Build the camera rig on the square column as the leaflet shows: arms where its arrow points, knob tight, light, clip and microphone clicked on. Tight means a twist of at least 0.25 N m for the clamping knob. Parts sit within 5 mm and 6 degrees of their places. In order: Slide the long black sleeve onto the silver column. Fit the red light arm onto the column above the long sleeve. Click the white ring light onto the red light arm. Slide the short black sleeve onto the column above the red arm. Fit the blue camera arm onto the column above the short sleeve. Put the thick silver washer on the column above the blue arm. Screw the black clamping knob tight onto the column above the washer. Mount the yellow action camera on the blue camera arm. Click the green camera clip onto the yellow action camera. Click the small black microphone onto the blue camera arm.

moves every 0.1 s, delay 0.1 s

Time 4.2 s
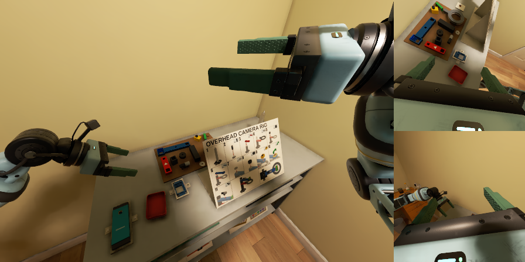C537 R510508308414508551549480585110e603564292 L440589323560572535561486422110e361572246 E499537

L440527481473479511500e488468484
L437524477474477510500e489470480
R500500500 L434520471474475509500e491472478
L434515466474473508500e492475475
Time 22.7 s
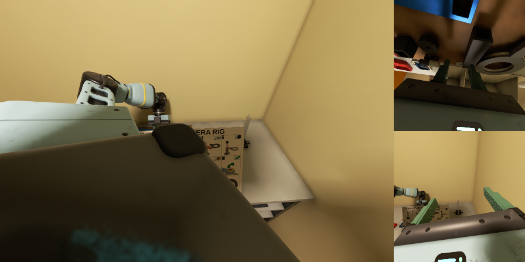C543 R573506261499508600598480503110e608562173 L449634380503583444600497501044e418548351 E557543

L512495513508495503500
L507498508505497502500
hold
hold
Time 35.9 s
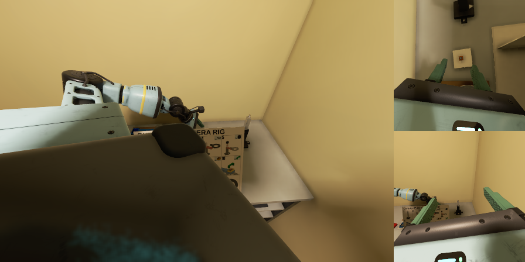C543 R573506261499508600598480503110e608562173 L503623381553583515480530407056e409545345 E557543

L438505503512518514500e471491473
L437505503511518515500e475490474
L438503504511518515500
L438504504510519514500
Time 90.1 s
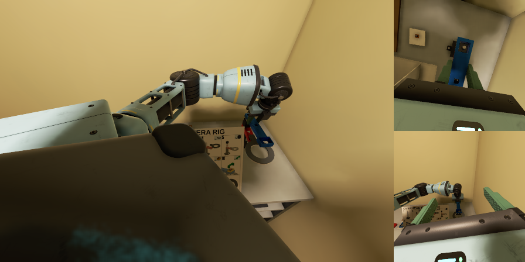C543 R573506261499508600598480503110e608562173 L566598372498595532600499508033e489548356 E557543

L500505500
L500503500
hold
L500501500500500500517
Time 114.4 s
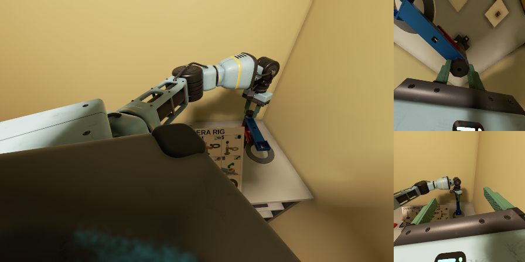C543 R574506261499508600598480503110e608562173 L565595382501600501440500580037e492544355 E557543

hold
hold
hold
L500500500500492500500
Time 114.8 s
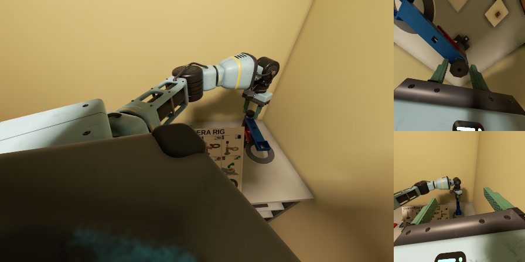C543 R574506261499508600598480503110e608562173 L565595382501600501440500580050e492544355 E557543

L500500500500472500500
L500501500500455500500
L500501500500448500500
L500500500500447500500
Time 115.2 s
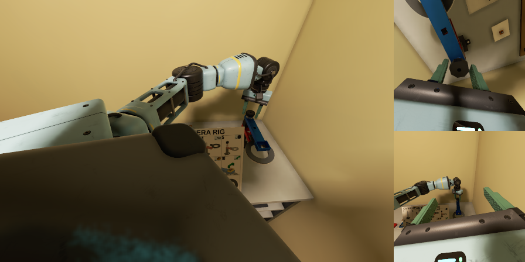C543 R574506261499508600598480503110e608562173 L565595382501600501410500544050e492544355 E557543

L500500500500448500500
L500500500500447500500
L500500500500447500500
L500500500500447500500
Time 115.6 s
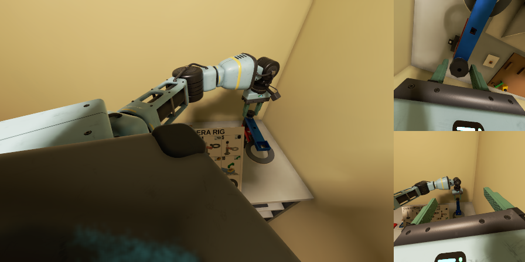C543 R574506261499508600598480503110e608562173 L565595382501600501405501468050e492544355 E557543

L500501500500448500500
L500501500500447500500
L500500500500447500500
L500500500500448500500
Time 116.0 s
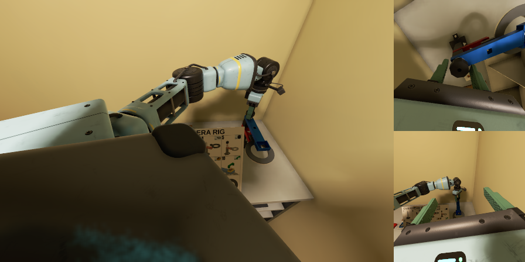C543 R574506261499508600598480503110e608562173 L565595382501600501456501410050e492545355 E557543

L500500500500448500500
L500500500500448500500e500497500
L500500500500448500500
L500500500500448500500
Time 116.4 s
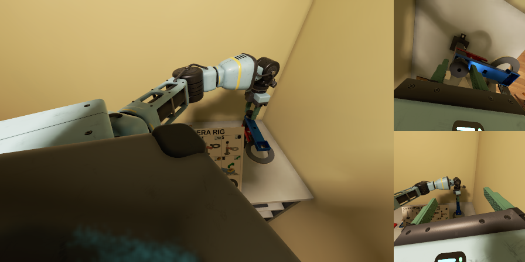C543 R574507261499508600598480503110e608562173 L565595382501600500532500405050e492545355 E557543

L499501500500447500500
L500500500500447500500
L500500500500448500500
L500500500500447500500
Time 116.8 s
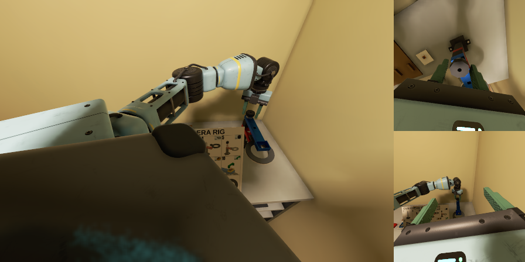C543 R574507261499508600598480503110e608562173 L565595382501600500590499455050e492545355 E557543

L500500500500447500500
L500500500500448500500
L500500500500448501500
L500500500500447501500
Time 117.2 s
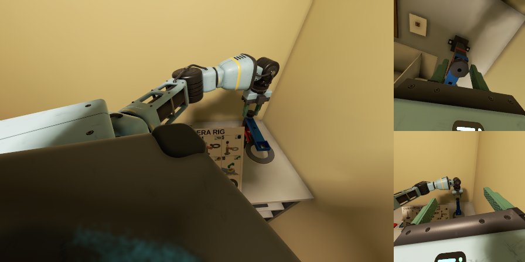C543 R574507261499508600598480503110e608562173 L565595382501600501595499531050e492545355 E557543

L500500500500447500500
L500500500500447500500
L500500500500448500500
L500500500500455500500
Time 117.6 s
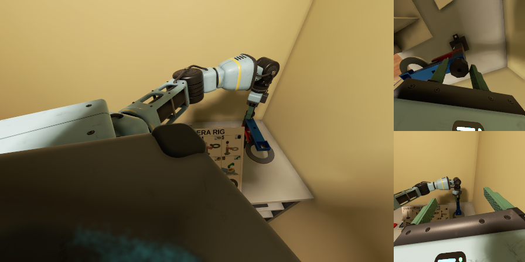C543 R574507261499508600598480503110e608562173 L565595382500600500545500589050e492546355 E557543

L500500500500475500500
hold
hold
L500500500500501500460
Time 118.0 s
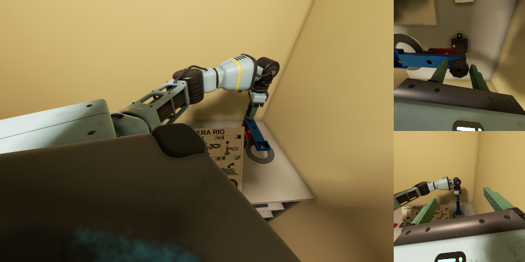C543 R574507261499508600598480503110e608562173 L565595382500600500514500599050e492546355 E557543

L500500500500500500460
L500500500500500500460
L500500500500500500490e498496500
L500500500500508500490
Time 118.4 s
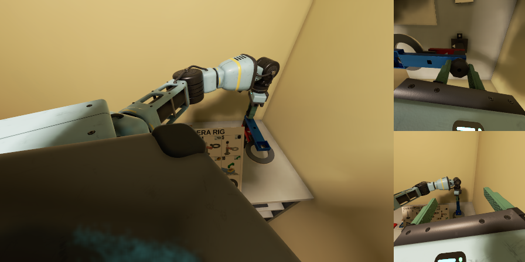C543 R574507261499508600598480503110e608562173 L565595382500600500515500599037e492546355 E557543

L500500500500528500490
L500500500500546500500
L500500500500552500500
L500500500500553500500
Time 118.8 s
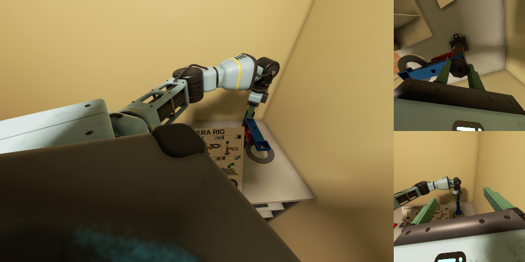C543 R574507261499508600598480503110e608562173 L565595382500600501558499581037e492545355 E557543

L500500500500552500500
L500500500500552500500
L500500500500552500500
L500500500500553500500
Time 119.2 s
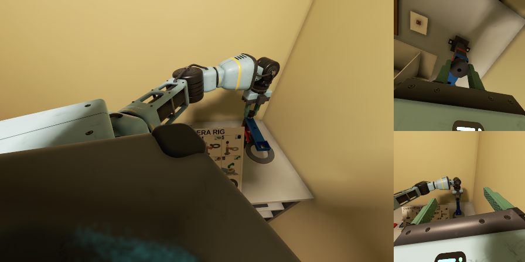C543 R574507261499508600598480503110e608562173 L565595382500600501599500517037e492545355 E557543

L500500500500553500500
L500500500500553500500
L500500500500552500500
L500500500500552500500
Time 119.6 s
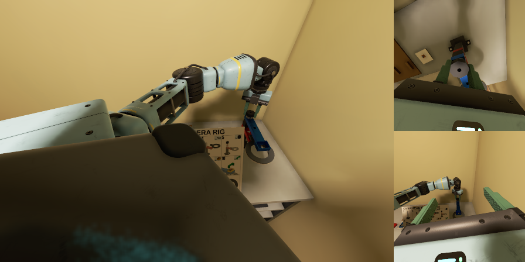C543 R574507261499508600598480503110e608562173 L565595382501600501576500435037e492545355 E557543

L500500500500553500500
L499500500500553500500
L499500500500553500500
L499500500500553501500
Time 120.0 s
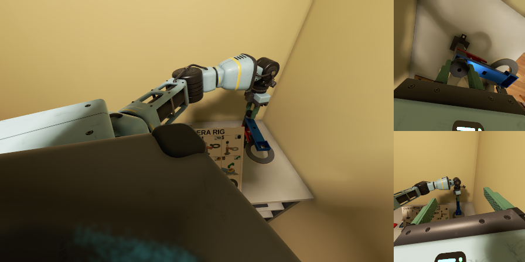C543 R574507261499508600598481503110e608562173 L565595382501600501517501401037e492545355 E557543

L500500500500553501500
L500500500500553500500
L499500500500553500500
L499500500500553501500
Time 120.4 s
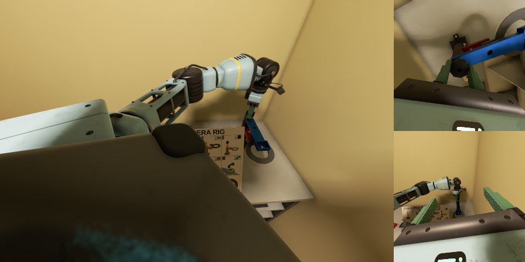C543 R574507261499508600598480503110e608562173 L565595382501600501442501418037e492545355 E557543

L499500500500553501500
L500500501500553500500
L500500501500553500500e501496500
L500500501500552500500
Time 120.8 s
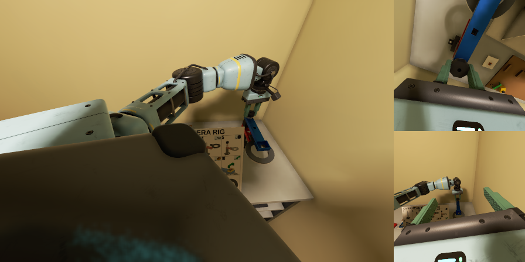C543 R574507261499508600598480503110e608562173 L565595382501600500401501484037e492545355 E557543

L500500501500552500500
L500500501500553500500
L500500501500553500500
L500500501500544500500
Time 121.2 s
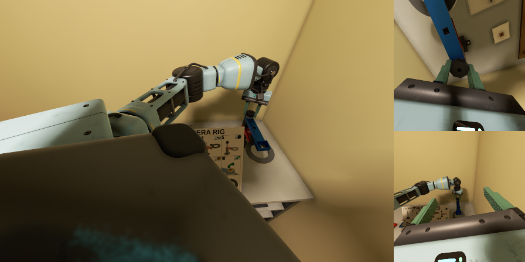C543 R574506261499508600598480503110e608562173 L565595382501600500418500558037e492544355 E557543

L500500501500524500500
L500500501500508500500
hold
hold
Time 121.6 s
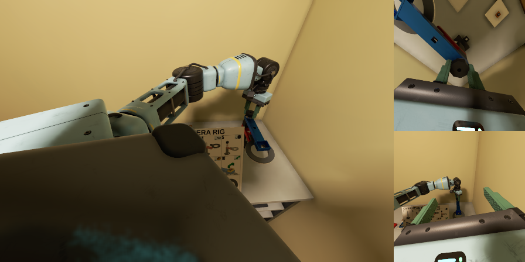C543 R574506261499508600598480503110e608562173 L565595382500600500440500580037e492544355 E557543

L500500501500500500513
hold
L500500500
hold
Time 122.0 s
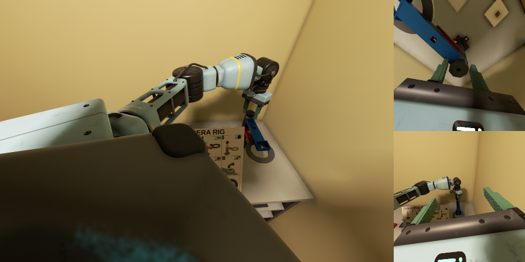C543 R574506261499508600598480503110e608562173 L565595382500600500441500581050e492544355 E557543

L500500499500491500500
L500500500500471500500
L500500500500455500500
L500500500500448500500
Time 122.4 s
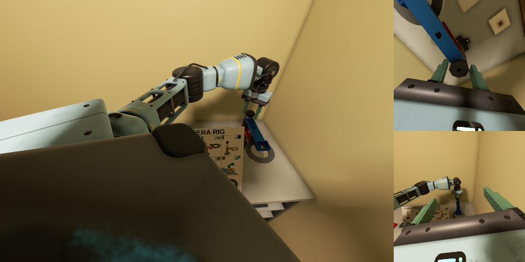C543 R574506261499508600598480503110e608562173 L565595382501600500420500561050e492544355 E557543

L500501500500448500500
L500500500500447500500
L500500500500447500500
L500500500500448500500
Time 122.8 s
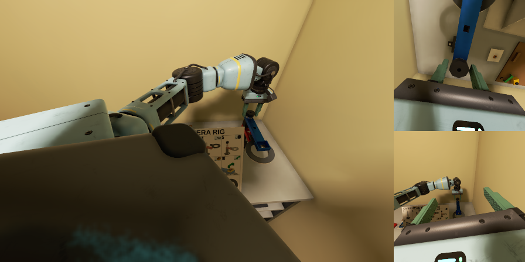C543 R574506261499508600598480503110e608562173 L565595382501600500401501487050e492545355 E557543

L500500500500448500500
L500500500500448500500e501497500
L500500500500447501500
L500500500500447500500
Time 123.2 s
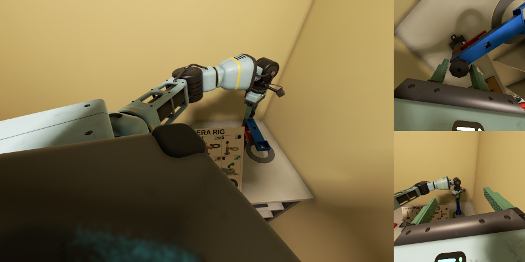C543 R574507261499508600598480503110e608562173 L565595382500600500447501415050e492544355 E557543

L500501500500448500500
L500500501500447500500
L500499500500447500500
L500500499500448500500
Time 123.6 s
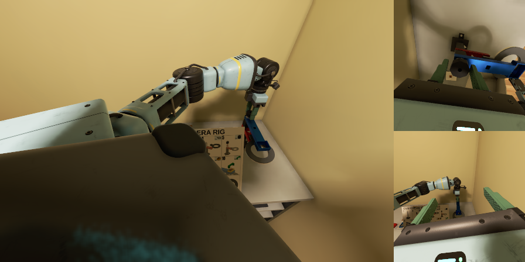C543 R574507261499508600598480503110e608562173 L565596382501600500513500401050e492545355 E557543

L500500500501448500500
L500500500500447500500
L500500500500447500500
L500500500500447500500
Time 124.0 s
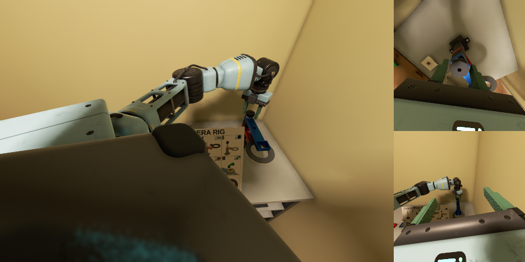C543 R574507261499508600598480503110e608562173 L565595382501600500579500439050e492545355 E557543

L500500500500447500500
L500500500500447500500
L500500500500448500500
L500500500500448500500e501497500
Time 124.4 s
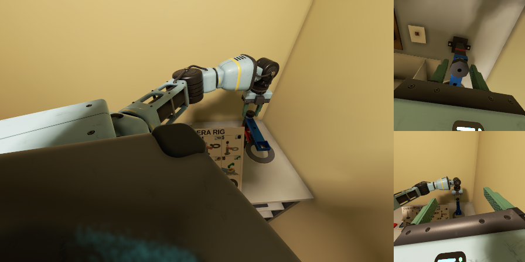C543 R574507261499508600598480503110e608562173 L565596382501600501599499512050e492546355 E557543

L500500500500447500500
L500499500500447500500
L500500500500447500500
L500500500500448500500
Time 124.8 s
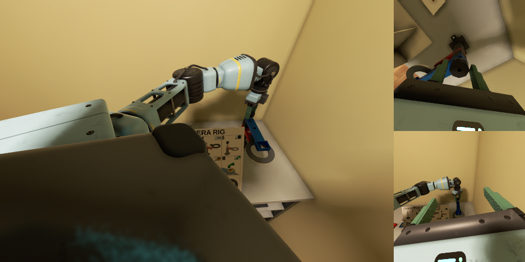C543 R574507261499508600598480503110e608562173 L565596382501600501561499579050e492545355 E557543

L500500500500456500500
L500500500500475500500
hold
hold
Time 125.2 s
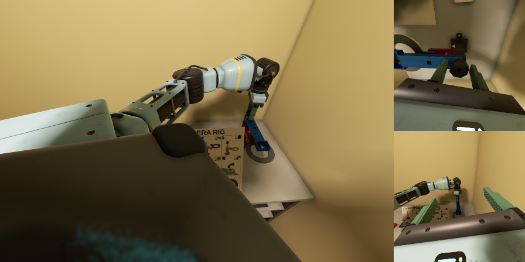C543 R574507261499508600598480503110e608563173 L565596382500600501514499599050e492546355 E557543

L500500500500500500460
L500500500500500500460
L500500500500500500460
L500500500500500500490
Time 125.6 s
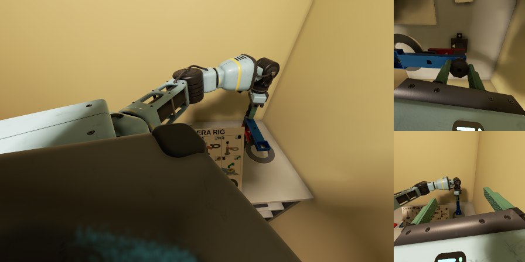C543 R574507261499508600598480503110e608562173 L565596382500600501514499599038e492546355 E557543

L500500500500509500490
L500500500500529500490
L500500500500545500500
L500500500500551500500
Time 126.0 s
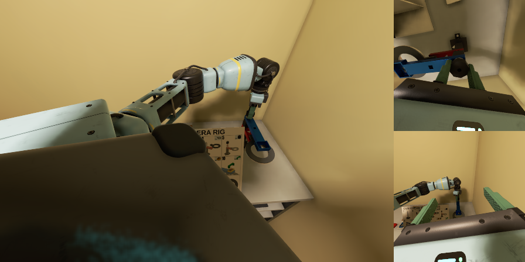C543 R574507261499508600598480503110e608562173 L565596382501600501541499591037e492546355 E557543

L500500500500552500500
L500500500500553500500
L500500500500553500500
L500500500500553500500
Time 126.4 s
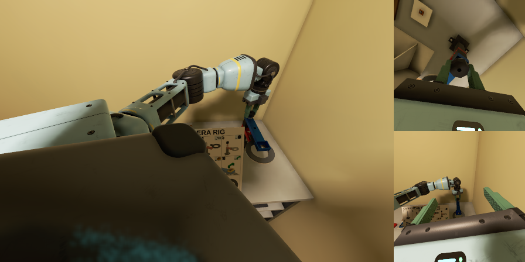C543 R574507261499508600598480503110e608562173 L565596382501600501593499536037e492546355 E557543

L500500500500553501500
L500501500500553501500
L500501500500553500500
L500501500500553500500
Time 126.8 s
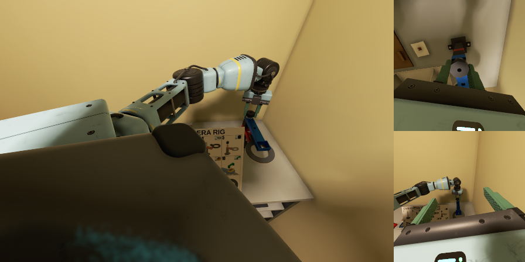C543 R574507261499508600598480503110e608563173 L565596382501600501591499459037e492546355 E557543

L500501500500553501500
L500501500500552500500
L500501500500553500500
L499501500500553501500
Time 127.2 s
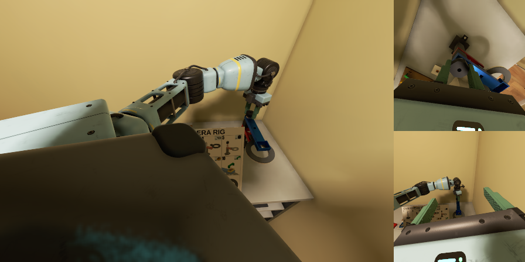C543 R574507261499508600598480503110e608563173 L565596382501600500536500407037e492546355 E557543

L499501500500553500500
L500501500500553500500e499496501
L500501500500553500500
L500501500500553500500
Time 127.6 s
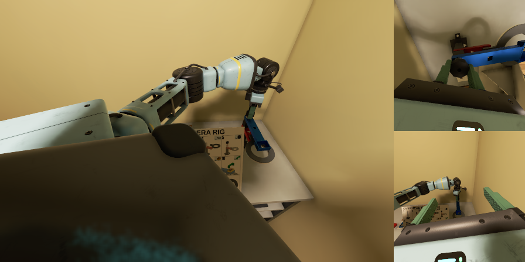C543 R574507261499508600598481503110e608562173 L565595382501600500459500409037e492544355 E557543

L500501500500552500500
L500501500500553500500
L500501501500553500500
L500501501500553500500
